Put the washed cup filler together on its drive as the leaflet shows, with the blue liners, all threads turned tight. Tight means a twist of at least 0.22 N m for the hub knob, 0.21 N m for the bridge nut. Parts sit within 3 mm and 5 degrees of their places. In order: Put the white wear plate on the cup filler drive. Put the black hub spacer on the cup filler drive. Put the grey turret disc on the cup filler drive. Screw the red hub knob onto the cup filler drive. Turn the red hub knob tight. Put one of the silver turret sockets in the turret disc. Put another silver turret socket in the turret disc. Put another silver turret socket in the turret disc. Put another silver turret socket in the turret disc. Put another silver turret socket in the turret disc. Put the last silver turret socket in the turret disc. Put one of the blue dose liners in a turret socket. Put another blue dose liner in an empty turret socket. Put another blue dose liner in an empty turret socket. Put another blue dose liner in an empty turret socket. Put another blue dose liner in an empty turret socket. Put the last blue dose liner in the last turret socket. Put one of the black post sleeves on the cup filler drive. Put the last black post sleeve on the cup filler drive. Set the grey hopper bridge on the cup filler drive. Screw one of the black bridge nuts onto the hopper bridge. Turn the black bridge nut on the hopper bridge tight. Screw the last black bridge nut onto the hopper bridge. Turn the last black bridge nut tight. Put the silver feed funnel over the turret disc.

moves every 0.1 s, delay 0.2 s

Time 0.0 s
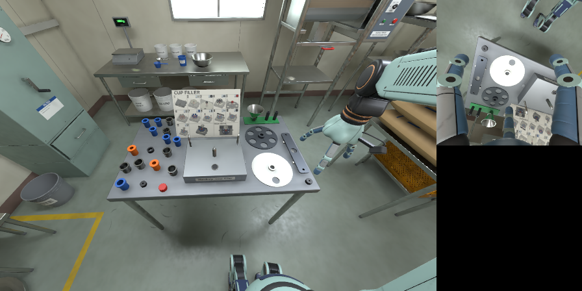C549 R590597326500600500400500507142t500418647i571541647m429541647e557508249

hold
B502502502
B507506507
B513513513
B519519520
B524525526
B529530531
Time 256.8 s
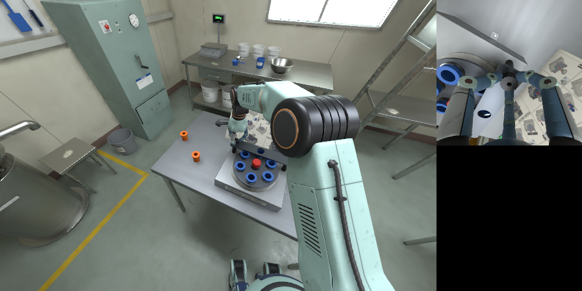C549 R523635378500600500552500585026t500478646i518511646m482510646e540541297

R500498500500555500500
R500498500500556500500
R500499500500555500500
R500498500501555500500
R500498500501556500500
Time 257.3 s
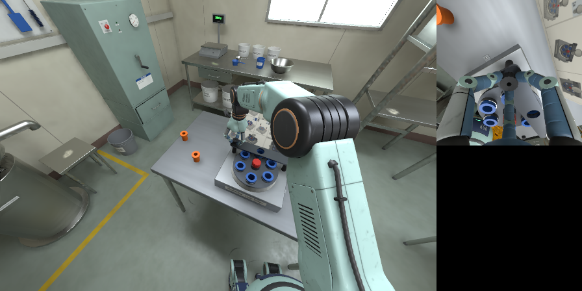C549 R523635377500600500600500499026t500478646i518511646m482510646e540541297

R500498500500555500500
R500498500500552500500
R500498500500533500500
hold
hold
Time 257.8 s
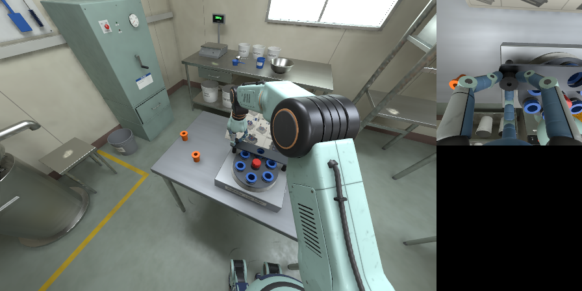C549 R523635377500600500552500414026t500478646i518511646m482510646e540541297

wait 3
R500497500
hold
hold
Rt500507497i492495496m509494495
Rt500502499i497498499m503498499
Rt500499500i501501500m499501500
R501497499t500497500i503501500m497501500
Rt500495500i504502500m496502500
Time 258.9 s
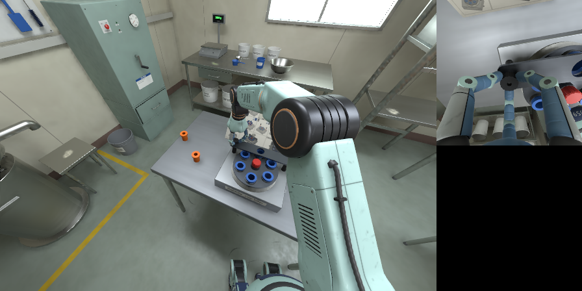C549 R523635377500600500543500410027t500478646i518511646m482511646e540541297

hold
Rt500498500
Rt500499500i502501500m498501500
R500500500500497500500i502501500
R500500500500477500500m499501500
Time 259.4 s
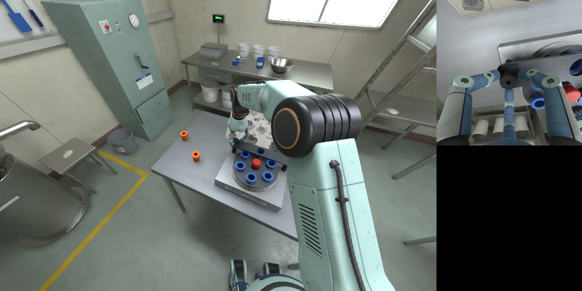C549 R523634377500600500543500410037t500473646i522513646m477513646e540540297

R500500500500456500500t500499500m499501500
R500500500500446500500
R500500500500446500500
R500500500500445500500
R500500500500445500500
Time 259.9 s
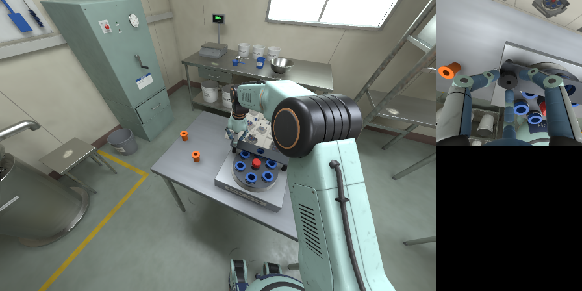C549 R523634377500600500583500445040t500472646i524514646m476514646e540540297

R500500500500445500500
R500500500500444500500
R500500500500445500500
R500500500500444500500
R500500500500445500500
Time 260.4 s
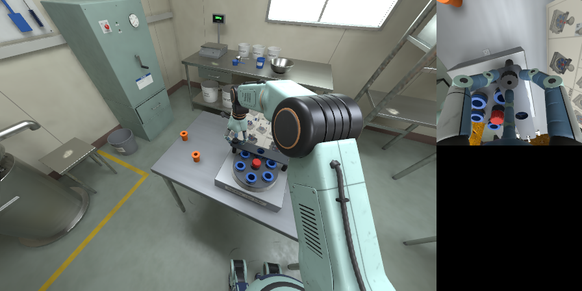C549 R523634377500600501590500543041t500472646i524514646m475514646e540540297

R500500500499445499500
R500500500499445499500
R500500501500445500500
R500500500500446500500
R500500500500445500500
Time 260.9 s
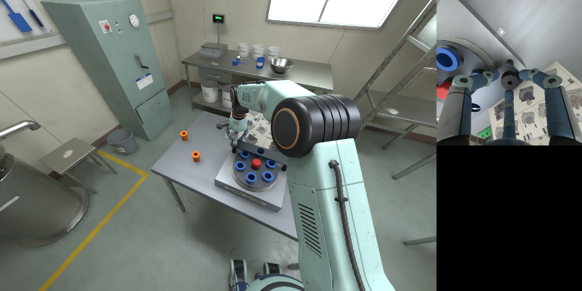C549 R523634377500600500508500600041t500472646i524514646m475514646e540540297

R500500500500445500500
R500500500500444500500
R500500500500445500500
R500500500500444499500
R500500500500444499500
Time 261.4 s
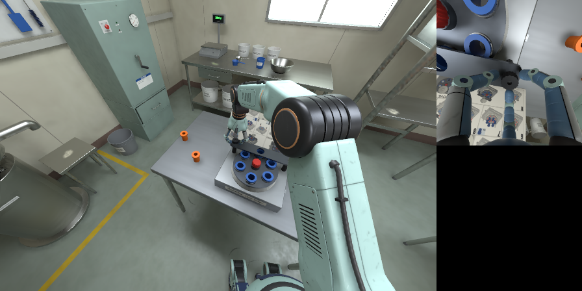C549 R523634377500600500419500559041t500472646i524514646m475514646e540540297

R499500500500444500500
R500500500500445500500
R500500500500445500500
R500500500500444499500
R500500500500445499500
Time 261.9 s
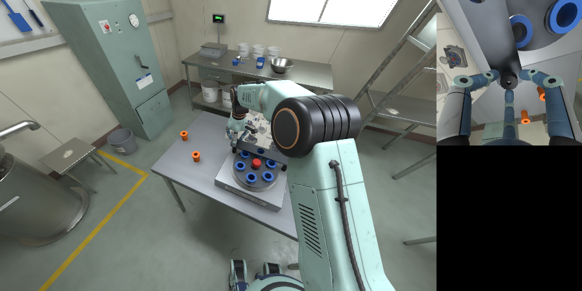C549 R523634377500600500408500460041t500472646i524514646m475514646e540540297

R500500500500445500500
R500500500500449500500
R500500500500467500500
R500500500500488500500
hold
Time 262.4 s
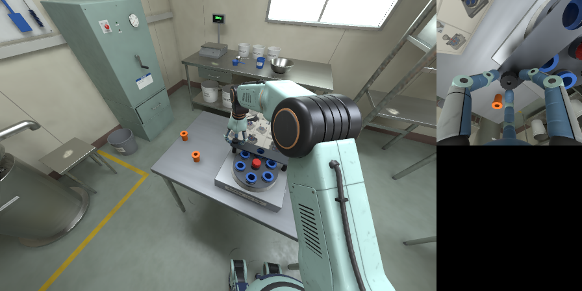C549 R523634377500600501485501401041t500472646i524514646m475514646e540540297

hold
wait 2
R500501500
R500502500
hold
hold
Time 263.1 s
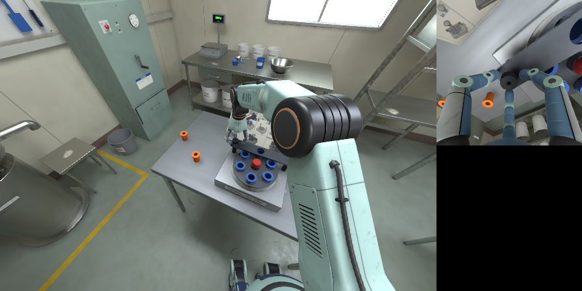C549 R523634377500600501496501400041t500472646i524514646m475514646e540540297

hold
Rt500511500i490494500m510494500
hold
Rt500505500i496497500m504497500
Rt500502498i497498497m504498497
Rt500506496i492495494m509495494
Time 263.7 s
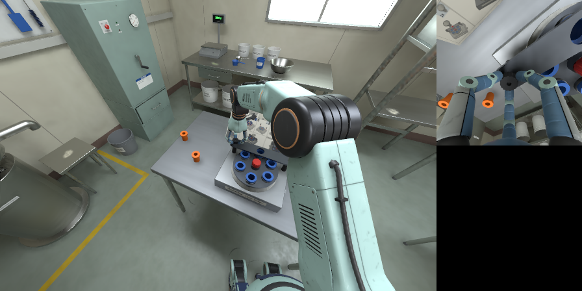C549 R523634378500600501496501400028t500478647i519511647m481511647e540540297

Rt500509495i488493493m512493493
R500499500500512500500i489493495
R500499500500534500500
R500499500500550500500m510493495
R500499500500555500500i489494495
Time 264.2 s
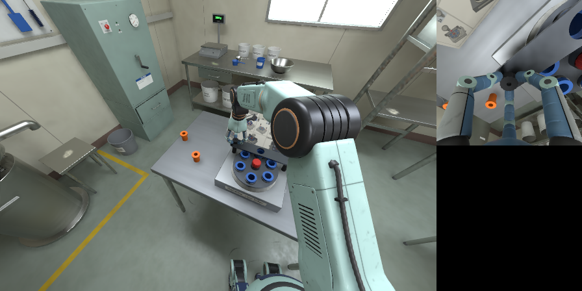C549 R523635377500600500482500402026t500478645i518510645m482511645e540540297

R500499500500555500500
R500499500500555500500
R500499500500555500500
R500498500500555500500
R500498500501556500500
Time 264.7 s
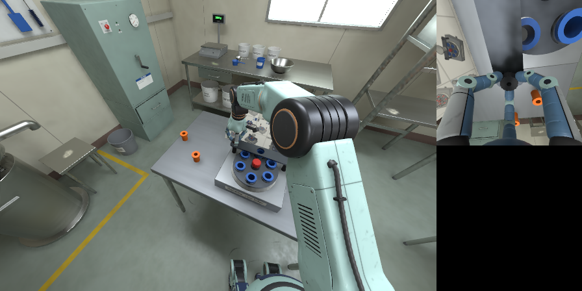C549 R523635377501600500407500464026t500478645i518510646m482511646e540541297

R500499500501556500500
R500498500500555501500
R500498500500556501500
R500499500500555500500
R500498499500555500500
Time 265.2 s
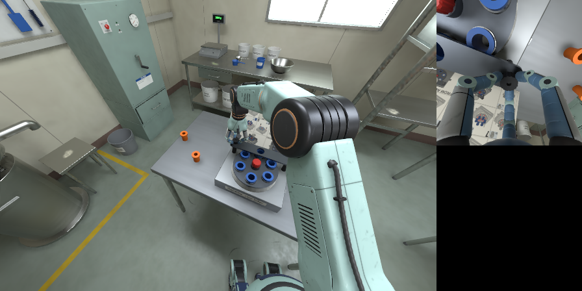C549 R523635377500600500422500562026t500478645i518510646m482511646e540541297

R500498499500555500500
R500498500500555500500m509492495
R500498500500555500500
R500498499501556500500
R500498499501556500500
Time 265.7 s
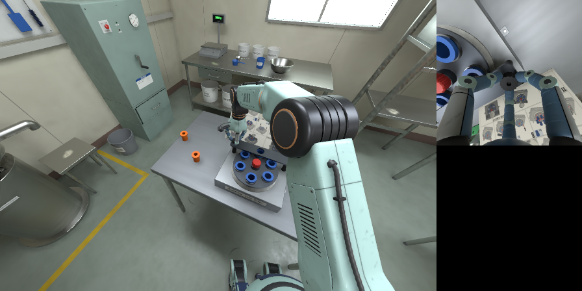C549 R523635378500600500523500597026t500478645i518510646m482510646e540541297

R500498499500555500500
R500498499500555500500
R500498499500556500500
R499498499500555500500
R499498499500555500500
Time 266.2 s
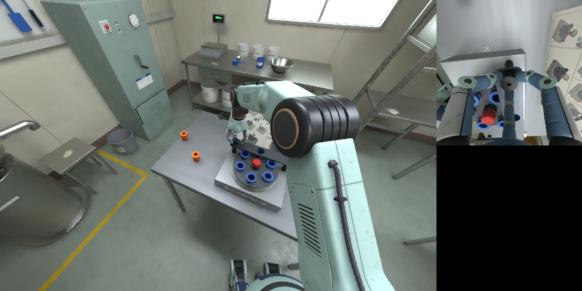C549 R523635377500600500592500539026t500478645i518511646m482510646e540541297

R499498499501555500500
R499498499501555500500
R499498500500555500500
R499498500500555500500
R499498500501543500500
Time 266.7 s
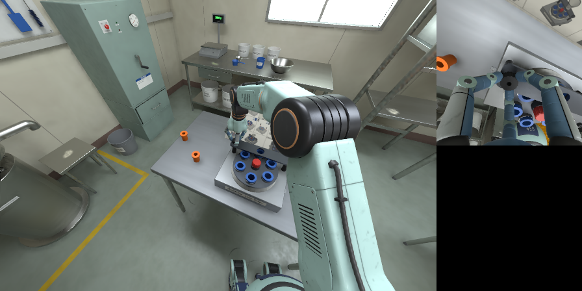C549 R523635377500600500581500441026t500478645i518510646m482510646e540540297

R499498500501521500500i490493495m509492495
hold
hold
Rt500506498i492494496m507494497
Rt500502499i497498499m502498499
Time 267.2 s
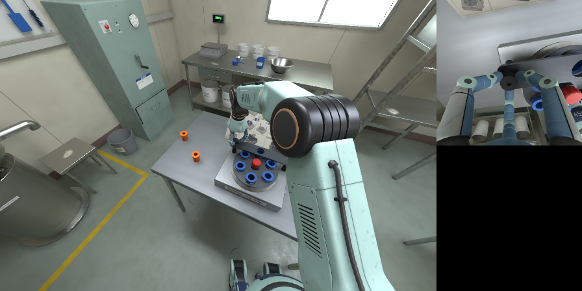C549 R523635377501600500543500410026t500478645i518510646m482510646e540540297

Rt500499500i501501500m499501500
Rt500497500i503502500m497501500
R500499500t500496500m497502500
Rt500497500
Rt500499500i502501500m498501500
Rt500499500i502501500m498501500
R500500500500497500500t500498500i502501500m497501500
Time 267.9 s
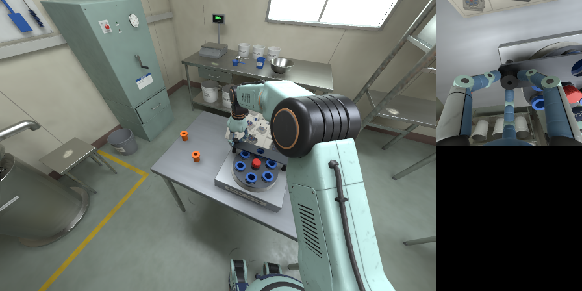C549 R523634378501600501543500410035t500474646i522512646m479513646e540540297

R500500500500477500500t500498501
R500500500499456500500i501501500
R500500500499447500500
R500501500500445500500
R500500500500445500500
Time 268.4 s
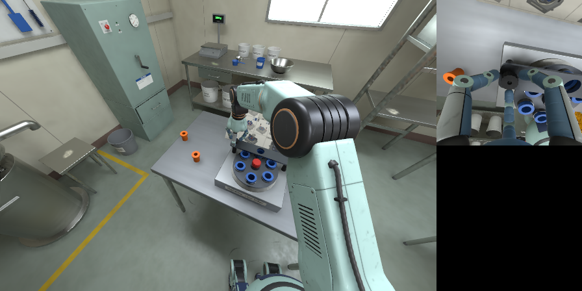C549 R523634378500600500583500444040t500472646i524514646m476514646e540541297

R500500500500444500500i501500500
R500500500500445500500
R500500500500445500500
R500500500500444500500
R500500500499445500500
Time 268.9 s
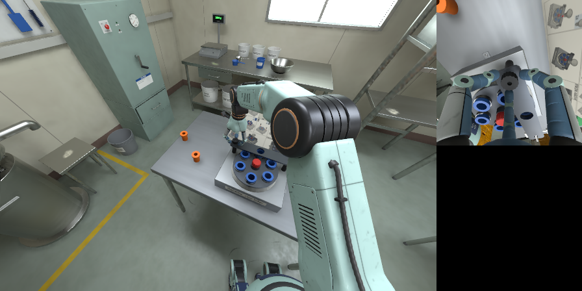C549 R523635378500600501594500533040t500472647i525514646m475514646e540540297

R501500500499445500500
R500500500500445500500
R500500500500444500500
R500500500500444500500
R500500500500445500500
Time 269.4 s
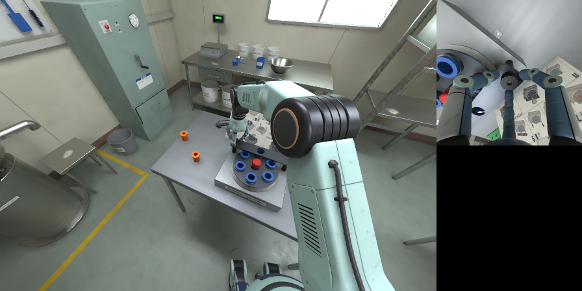C549 R523634377500600500509500600041t500472647i525514646m475514646e540541297

R500500500500445500500
R500500500500445500500
R500500500500444499500
R500500500500444499500
R500500500500445500500
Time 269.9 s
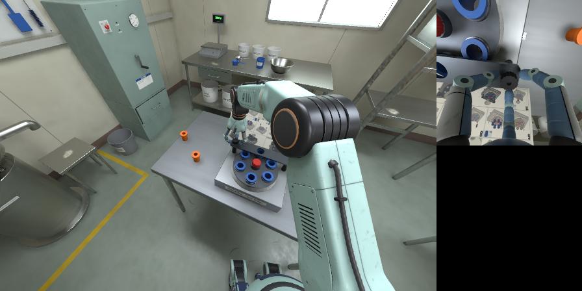C549 R523635377500600500426500567041t500472647i525514646m475514646e540541297

R500500500500445500500
R500500500500445500500
R500500500500445500500
R500500500500444499500
R500500500500445499500
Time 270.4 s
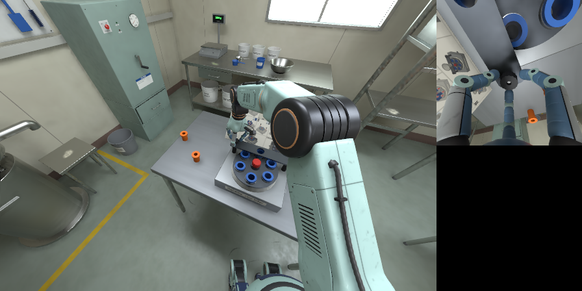C549 R523635377500600500405500470041t500472647i525514646m475514646e540541297

R499500500500444500500
R500500500500445500500
R500500500500448500500
R500500500500467500500
hold
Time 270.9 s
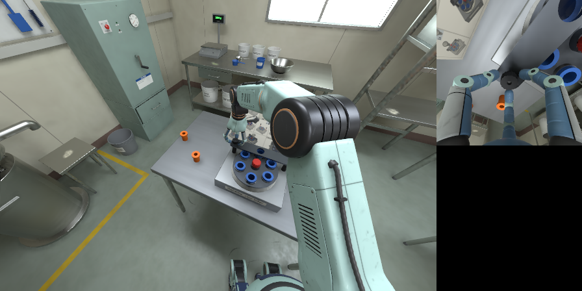C549 R523635378500600500486500401041t500472647i525514646m475514646e540540297

hold
R500499500500500500500
hold
R500500500
Rt500506500i495498500m504498500
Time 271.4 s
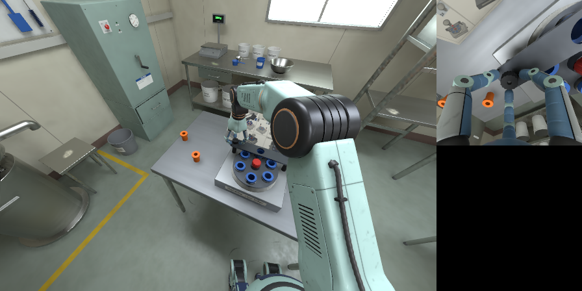C549 R523634378500600500496500400041t500472647i525514646m475514646e540540297

Rt500512500i490495500m510495500
Ri490494500
Rt500502499i497498499m503498499
Rt500505496i493495495m506496496
Rt500508495i489493493m509495494
R500500500500504500500t500507497i492495496m507497497
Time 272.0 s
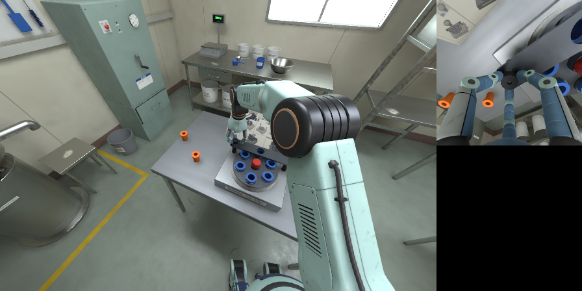C549 R523634378500600500496500400028t500479648i520512648m481511647e540540297

R500499500500523500500
R500499500500543500500
R500499500500553500500i491495496m506496497
R500499500500556500500t500508496i490495495m508495496
R500499499500556500500t500509496i489494494m509494495
